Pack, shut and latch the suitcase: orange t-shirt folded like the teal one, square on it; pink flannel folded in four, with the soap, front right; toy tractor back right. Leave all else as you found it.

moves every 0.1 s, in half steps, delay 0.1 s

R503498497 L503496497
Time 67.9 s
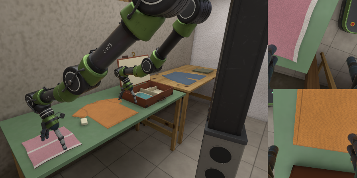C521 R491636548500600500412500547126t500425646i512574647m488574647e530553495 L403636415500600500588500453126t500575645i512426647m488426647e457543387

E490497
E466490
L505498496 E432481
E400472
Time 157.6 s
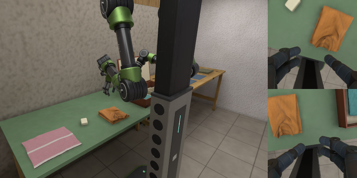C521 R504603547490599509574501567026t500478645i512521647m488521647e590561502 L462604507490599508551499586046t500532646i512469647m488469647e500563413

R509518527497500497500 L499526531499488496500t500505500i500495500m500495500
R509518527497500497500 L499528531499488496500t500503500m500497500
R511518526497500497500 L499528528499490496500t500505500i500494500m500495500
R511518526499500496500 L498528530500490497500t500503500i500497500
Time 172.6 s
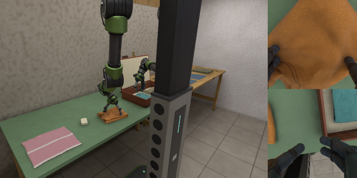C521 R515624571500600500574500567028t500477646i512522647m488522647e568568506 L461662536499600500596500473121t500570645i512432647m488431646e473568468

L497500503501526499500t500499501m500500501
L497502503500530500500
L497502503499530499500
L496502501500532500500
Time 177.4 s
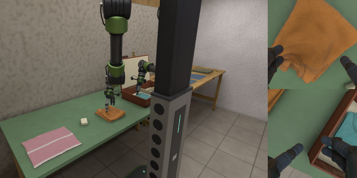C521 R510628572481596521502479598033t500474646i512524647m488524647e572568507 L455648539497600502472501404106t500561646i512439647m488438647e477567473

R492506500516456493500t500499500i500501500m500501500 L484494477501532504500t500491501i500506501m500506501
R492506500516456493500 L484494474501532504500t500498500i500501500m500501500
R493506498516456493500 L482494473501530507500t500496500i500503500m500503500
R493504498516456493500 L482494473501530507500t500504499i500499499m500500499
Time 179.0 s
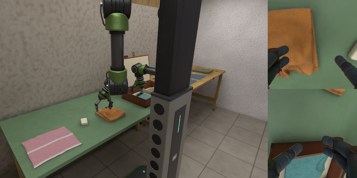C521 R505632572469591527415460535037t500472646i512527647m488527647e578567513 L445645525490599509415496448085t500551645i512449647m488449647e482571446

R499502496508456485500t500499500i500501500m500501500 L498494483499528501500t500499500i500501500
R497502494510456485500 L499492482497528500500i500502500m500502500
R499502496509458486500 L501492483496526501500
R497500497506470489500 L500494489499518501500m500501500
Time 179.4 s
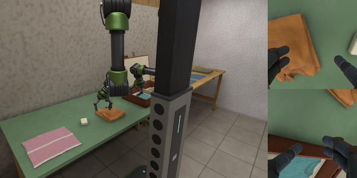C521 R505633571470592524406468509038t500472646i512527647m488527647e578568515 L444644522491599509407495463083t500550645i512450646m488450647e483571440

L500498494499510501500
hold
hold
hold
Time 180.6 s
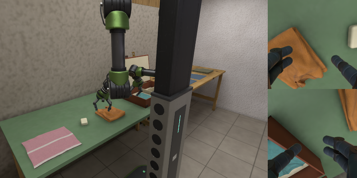C521 R503634570476595519409485462040t500471646i512528647m488528647e579568518 L445642517493599507401493492074t500545645i512455646m488455647e485570432

R496502493509456486500 L505496490497528500500t500495500i500503500m500503500
R495502491509456486500 L505496490497528500500t500497500i500503500m500503500
R495502491506456486500 L506498492497526500500t500494500i500505500m500505500
R493504493505456487500 L507498493497524500500t500499500i500502500m500503500
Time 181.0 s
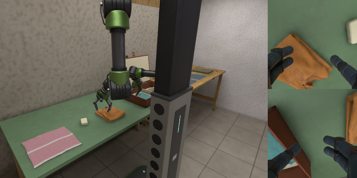C521 R503634569480596518421495439042t500470646i512529647m488529647e580568519 L445642516494600506401493509068t500542645i512457646m488457647e486569428

R492504491503454489500 L506500495497522500500t500496500i500503500m500503500
R490504490503454489500 L506500495497520500500t500499500i500501500m500501500
R491504487500454489500 L506500497497520497500t500501500
R489506486500454489500t500499500i500501500m500501500 L506498497497520497500t500499500
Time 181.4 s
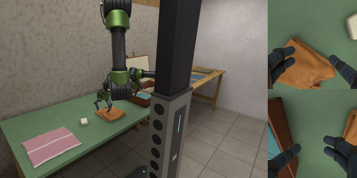C521 R501635567483597514441501419042t500470646i512529647m488529647e582567520 L446642515494600505403494523062t500539646i512460646m488460647e486568426

R489506486500454489500 L507498499497520497500t500501500i500502500m500502500
R485508484500454489500 L507498499497520500500t500499500i500501500m500501500
R485508484499454490500 L509500497497518497500t500495500i500504500m500504500
R484508483500454492500t500499500i500501500m500501500 L509500497497518497500t500498500i500503500m500503500
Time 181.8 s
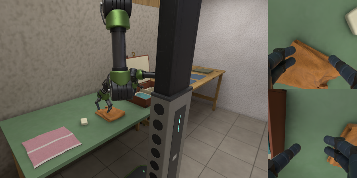C521 R499636565487599510466505406043t500469646i512530647m488530647e582567521 L447641515496600503406495534061t500539646i512461647m488461647e487568425

R482506481500454492500 L507500499497520497500t500494499i500505499m500505499
R481506480502454490500 L507500499496520498500t500499500i500502500m500502500
R479508478500454489500 L507500499496520498500
R478508477500454489500t500499500i500501500 L508500500497520497500t500500501
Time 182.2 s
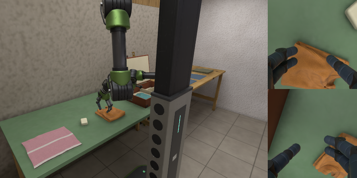C521 R496638562490599507493506400045t500468646i512530647m488530647e582567522 L449642515498600501411498545053t500535645i512465646m488465646e487568424

R478510477499454490500 L508498500499518499500i500501500m500501500
R480510475499454493500m500501500 L510498499500518497500t500499500
R477510472497452497500 L510500499503516497500
R475510471494452500500 L511502500504514496500
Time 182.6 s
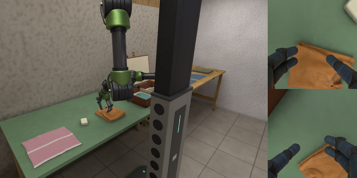C521 R492640557495600504521505402046t500468646i512531647m488531647e582567523 L450642515500600501416500555053t500535646i512465646m488465646e488568423

R473510465493452501500 L513504502504514496500i500501500m500501500
R470512462493454501500 L513504502504514496500t500499500i500500501m500500501
R467512459494454503500 L514506503504514496500t500496499i500503500m500503500
R466514458494454503500t500499500i500501500m500501500 L514508503506512495500t500499500i500502500m500502500
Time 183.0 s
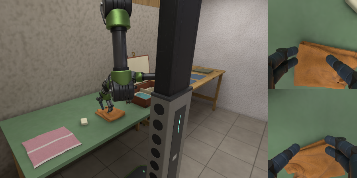C521 R487642551494600499548502412046t500468646i512531647m488531647e581568524 L452642515502600503421500562052t500534646i512466647m488466647e489567422

R463512455494452503500 L515510505506512495500
R465512456494456503500 L514508503506512497500
R476508468496468501500 L511504503504510499500
R489504483 L506502500
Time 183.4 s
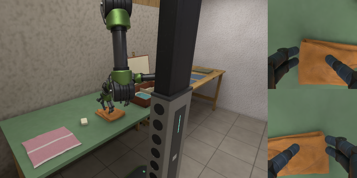C521 R480644544494600495570500429048t500467646i512532647m488532647e579568525 L455644516505600506426500567049t500533646i512467647m488467647e489567421

hold
hold
hold
hold
hold
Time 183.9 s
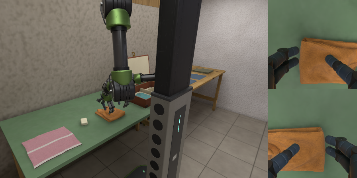C521 R480644543494600494573500432048t500467646i512532647m488532647e579568525 L455644516505600506427499569049t500533646i512467647m488467647e489567421

R499502499 L501502501
R497506497 L503506503
R493514498 L504514507
R490520495 L504520510
R487526495501500499500 L504528513
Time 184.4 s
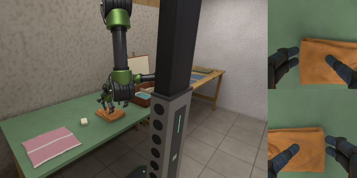C521 R479646542494600494573500432048t500467646i512532647m488532647e578569525 L455646517505600506427500569049t500533646i512467647m488467647e489567422

R487530495 L504532513497498500500
R490534495 L504536510
R492536497 L503536509
R497536497 L504536504
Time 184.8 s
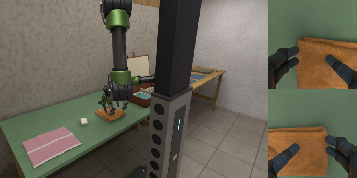C521 R477651542495600494573500432048t500467646i512532647m488532647e574569526 L456651519505600505427500568049t500533646i512467647m488467647e487568426

R499536499 L504536502
R500534497 L503534500
R500530497 L503530500
R500522497 L503522500
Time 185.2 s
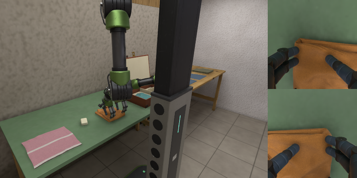C521 R476658541495600494573500432048t500467646i512532647m488532647e571570526 L456658520505600505427501568049t500533646i512467647m488467647e486569428

R501516499 L501514499
L500508500
hold
Ri500501500
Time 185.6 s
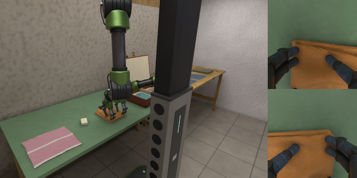C521 R476660541495600494573500432048t500467646i512532647m488532647e571570526 L456660520505600505427501568049t500533646i512467647m488467647e486569429

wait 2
Ri500501499m500501499
L501500499t500501500
R501504499t500499500 L501502499
Ri500501500m500501500 L501504499
R500504500
hold
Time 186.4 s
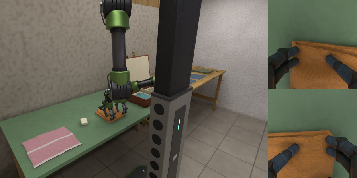C521 R476661541495600494573500432049t500466646i512532646m488533646e570570526 L456661520505600505427500568049t500534646i512468646m488468647e486569429

R500504500i500501501 L501502499
Rm500500501 L501504499
R501504499t500500499
R501504499m500500501 L500504500
hold
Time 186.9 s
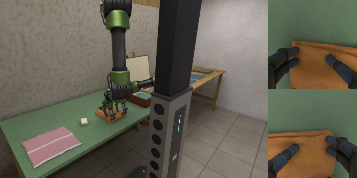C521 R476661541495600494573500432049t500467645i512532646m488533647e570570526 L456661520505600505427500568049t500534645i512468646m488468646e486569429

R500504500t500499500
L501504499
R501506499t500499501
hold
R501504499 Lm500499501
Rm500499500
hold
Ri500501501
Lm500498500
Rt500500501 Li500499501
hold
R500506500t500503500i500497500m500497500 Lt500497499i500502500m500503499
Rt500510498i500492499m500492499 L500506500t500491499i500507499m500508499
Rt500515496i500488497m500487497 Lt500486497i500511498m500512498
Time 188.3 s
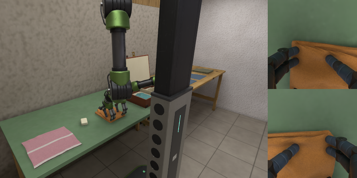C521 R476661541495600494573500432047t500467646i512531647m488532647e570570526 L456661520505600505427500568047t500532645i512468647m488469646e486569429

Rt500512497i500490498m500490498 L500504500t500486497i500511498m500511498
Ri500493499m500493499 Lt500488497i500510498m500510498
Rt500502501 Lt500495499i500506499m500506499
Rt500499501i500499501m500499501 L501504499t500499501i500503500m500503500
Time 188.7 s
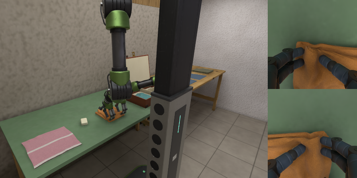C521 R476662541495600494573500432025t500479643i512522645m488521645e570570526 L456662520505600505427501568021t500518642i512479645m488480645e486569430

R501504499t500499501m500500501 Lt500502502i500501501m500501501
R501506499t500499501i500500501 Lt500503502i500500501m500500501
Rt500498501 L500504500
Rm500501500 Li500499501
R500504500m500501501 L500506500t500502501m500499501
Rt500498501i500501501 Lt500503501
R500506500t500497501i500503501m500503501 Lt500505501i500497501m500496501
Rt500496501i500504502m500504501 Lt500507501i500495501m500494501
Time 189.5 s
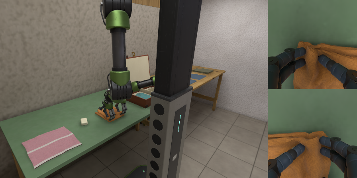C521 R476662541495600494573500432027t500477645i512521645m488521646e570570526 L456662520505600505427500568024t500520644i512480645m488480646e486569430

Rt500496501i500505502m500505501 Lt500507501i500494501m500493501
R500504500t500496501i500505502m500505501 L501504499t500507502i500494502m500493501
Rt500496501i500506502m500505501 Li500495502m500494501
Ri500506501m500505500 Lt500506502i500495501m500495501
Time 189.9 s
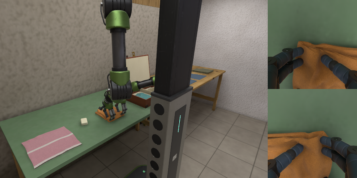C521 R476662541495600494573500432033t500474645i512523646m488525647e570570526 L456662520505600505427500568034t500525645i512474647m488475646e486569430

R501506499t500497500i500507501m500504500
Rt500501500i500502501m500499500 L499506499t500499500i500502500m500501500
Rt500504499i500498500m500497500 Lt500494499i500507499m500506499
Rt500510498i500493499m500492499 Lt500489497i500511498m500510498
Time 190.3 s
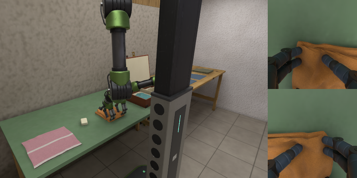C521 R476662541495600494573500432034t500474645i512525646m488526646e570570526 L456662520505600505427500568033t500525645i512474647m488474647e486569430

Rt500515495i500489497m500489497 L501506499t500488496i500511497m500510497
Rt500521492i500483495m500483495 Lt500487496i500512497m500511497
Rt500516494i500486496 Lt500492498i500507498m500507498
Ri500488497m500489497 Lt500493498i500507498m500506499
